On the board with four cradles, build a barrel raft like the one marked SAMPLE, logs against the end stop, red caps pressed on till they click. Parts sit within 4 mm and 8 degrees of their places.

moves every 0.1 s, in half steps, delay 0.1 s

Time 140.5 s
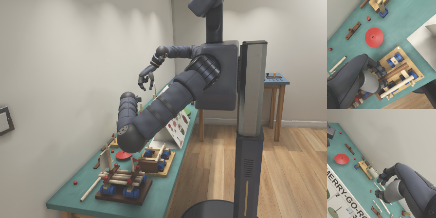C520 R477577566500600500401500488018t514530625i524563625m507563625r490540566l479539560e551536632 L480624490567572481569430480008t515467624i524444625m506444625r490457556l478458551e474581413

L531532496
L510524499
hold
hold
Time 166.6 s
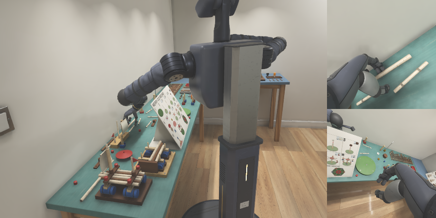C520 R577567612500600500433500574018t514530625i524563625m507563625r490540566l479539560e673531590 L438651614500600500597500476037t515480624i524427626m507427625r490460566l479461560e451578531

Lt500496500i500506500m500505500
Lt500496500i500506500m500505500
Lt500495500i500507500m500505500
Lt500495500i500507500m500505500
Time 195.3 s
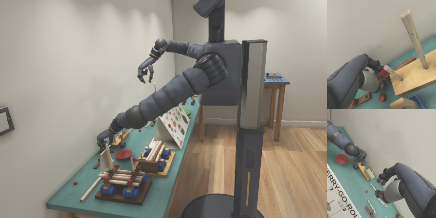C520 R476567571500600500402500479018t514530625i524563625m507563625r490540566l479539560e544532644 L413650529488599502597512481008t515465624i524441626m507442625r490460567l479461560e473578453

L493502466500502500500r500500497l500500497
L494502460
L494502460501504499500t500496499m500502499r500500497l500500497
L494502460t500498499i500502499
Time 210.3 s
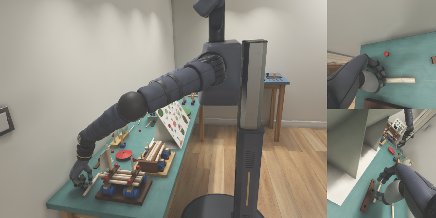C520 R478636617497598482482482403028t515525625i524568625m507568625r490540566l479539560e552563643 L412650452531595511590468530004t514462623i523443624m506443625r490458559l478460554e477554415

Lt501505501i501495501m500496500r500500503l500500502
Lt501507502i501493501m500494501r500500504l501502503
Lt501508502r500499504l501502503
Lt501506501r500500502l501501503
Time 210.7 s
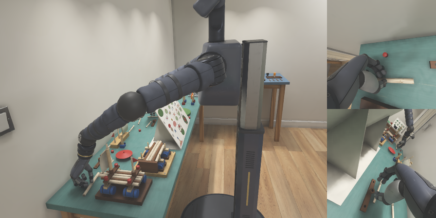C520 R478636617497598482482482403028t515525625i524568625m507568625r490540566l479539560e552563643 L412650453530595511589468533014t514467624i524438625m506438625r490459562l479461556e477554416

Lt502504500m500499500r500500502
hold
Lt501500500r500501501l500500501
Lt500499500r500501501
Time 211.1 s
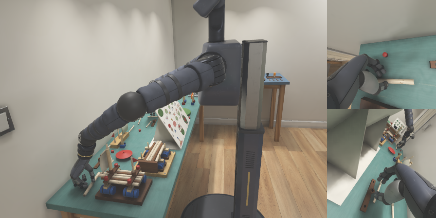C520 R478636617497598482482482403028t515525625i524568625m507568625r490540566l479539560e552563643 L412650453530595511589468533020t516472624i524437625m506436625r490458565l479461559e477554416

Lt499498500
Lr500501501
hold
Li500499501
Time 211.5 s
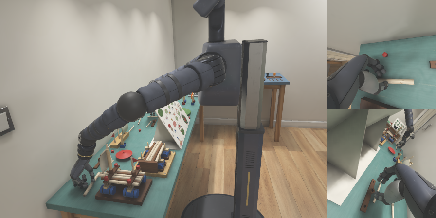C520 R478636617497598482482482403028t515525625i524568625m507568625r490540566l479539560e552563643 L412650453530595511589468533019t515471624i524437625m506436625r490460566l479461559e477554416

L500500500
Le493486507
Li500498500e487478512
Re499492501 Le485472516
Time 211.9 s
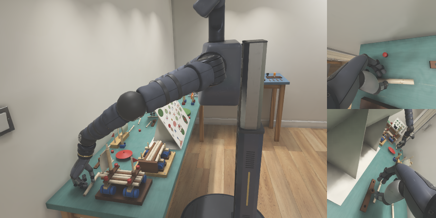C520 R478636617497598482482482403028t515525625i524568625m507568625r490540566l479539560e552564643 L412650453530595511589468533018t515470624i524437626m506436625r490460566l479461559e475552417

L501500501e483468520
Le485474519
Le486474521
Le486474523
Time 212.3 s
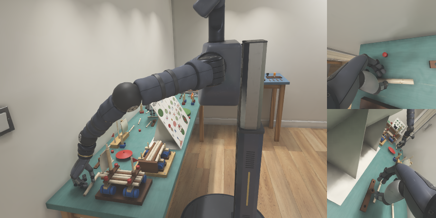C520 R478636617497598482482482403028t515525625i524568625m507568625r490540566l479539560e551563643 L412650453530595511589468533019t515470624i524436625m506436625r490460566l479461559e472545421

hold
hold
L500502497i500501500
hold
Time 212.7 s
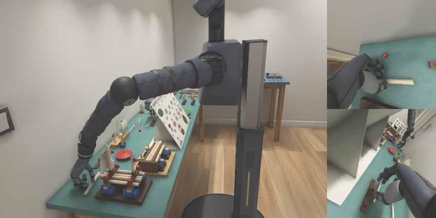C520 R478636617497598482482482403028t515525625i524568625m507568625r490540566l479539560e551562643 L412650453530595511589468533019t515470624i524435625m506436625r490460566l479461559e471543423

hold
L500476506498500504500t500503500i500496500m500497500e505490488
L499454514495500510500t500504500e510490475
L493454534490500525500t500503500i500497500e509494481
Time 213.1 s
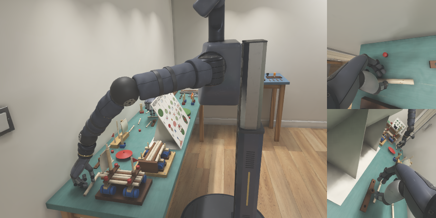C520 R478636617497598482482482403028t515525625i524568625m507568625r490540566l479539560e551562643 L412648454529595511589469533020t515471624i524436625m506436625r490460566l479461559e472543422

L490466549485500537500e503510494
L489474550487500536500e500516503
L490482539490500528500e497522508
L495492521495500515500
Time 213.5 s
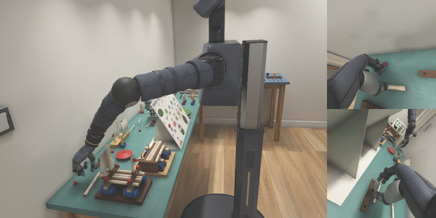C520 R478636617497598482482482403028t515525625i524568625m507568625r490540566l479539560e551563643 L409640462507600502594493535025t515474624i524433625m506433625r490460566l479461559e473544419

L500498506
hold
hold
L508500503502510496500t500498500
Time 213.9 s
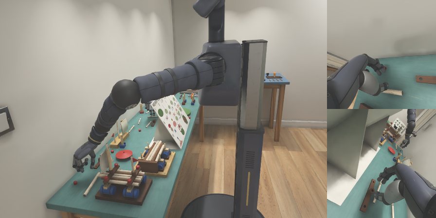C520 R478636617497598482482482403028t515525625i524568625m507568625r490540566l479539560e551563643 L408639465500600500594500535025t515474624i524433625m506433625r490460566l479461559e473545420

L514498506503522489500t501494499i500503499m500502499r500500499
L519498509505534485500t500498500i500502500m500502500r501500500
L524498511505542482500t501496499m500502499r500500499
L524496511501542480500t500496499i500502500m500502500r500500497l500499498e509500483
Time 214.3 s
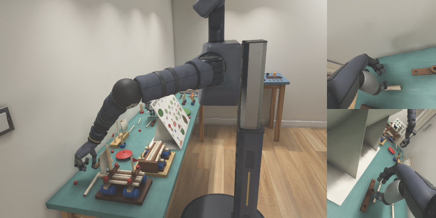C520 R478636617497598482482482403028t515525625i524568625m507568625r490540566l479539560e551563643 L412639466509600501598491515020t515470624i524435625m506435625r490460566l479461559e475543416

L522496512500540482500t500501500i500501500m500500501r499500500l500500501e508500488
R500500500 L519498509501532486500m500499501r500500501l500500501e503492494
L511498506502520490500
L506500503500510494500
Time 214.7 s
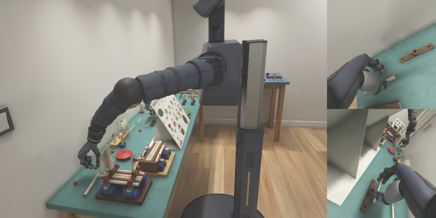C520 R478636617497598482482482403028t515525625i524568625m507568625r490540566l479539560e551563643 L417638469521598498597479489019t515470624i524436625m506435626r490460566l478461560e475542415

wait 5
L501500499
hold
hold
hold
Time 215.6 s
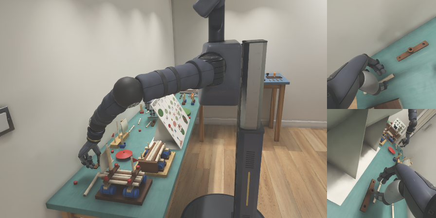C520 R478636617497598482482482403028t515525625i524568625m507568625r490540566l479539560e551563643 L417638469522597497596477487020t515471624i524436625m506435626r490460566l478461560e475542415

L500520500
L499540501
L499550501
L500548500500502500500
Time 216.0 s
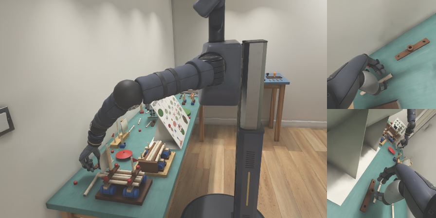C520 R478636617497598482482482403028t515525625i524568625m507568625r490540566l479539560e551563643 L417645469523597497596477487020t515471624i524436625m506435626r490460566l478461560e474546417

L500534500
L500518500t500497500i500504500m500505499
L500508500t500496500i500505500
Li500505500m500505500
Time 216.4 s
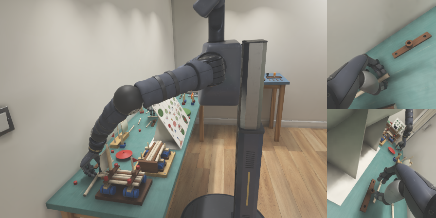C520 R478636617497598482482482403028t515525625i524568625m507568625r490540566l479539560e551563643 L417650469523597497596477486015t515469624i524439625m506438625r490460566l478461560e474550419

L500502500t500497500i500504500m500504500
Lt500497500
Lm500501499r500500499l500500499
L501502501500498500500t500495499i499502499m500501499r500500497l501500498
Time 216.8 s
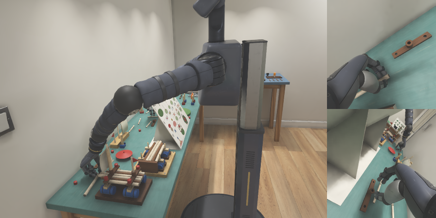C520 R478636617497598482482482403028t515525625i524568625m507568625r490540566l479539560e551563643 L417651469523597497596477486009t515466624i524442625m506442625r490460566l478461560e474550419

L500500508500492500500l501500497
L499500517500486500500t501495499i500503499m500502500r500500497
L499500520500482500500r500500497l501500497
L498500518500480500500r500500497e489500521
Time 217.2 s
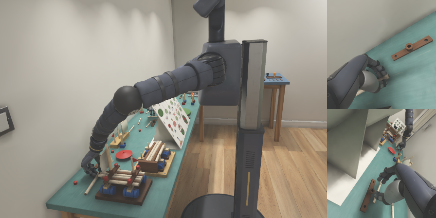C520 R478636617497598482482482403028t515525625i524568625m507568625r490540566l479539560e551563643 L417651472523597499597477495008t515465624i524443625m506442625r490460562l479461556e473551421

L499500520500482500500m500503499l500499498
L498500518500482500500r500499498
L498500518500482500500t501495499i499503500l500499499
L496500517500480500500
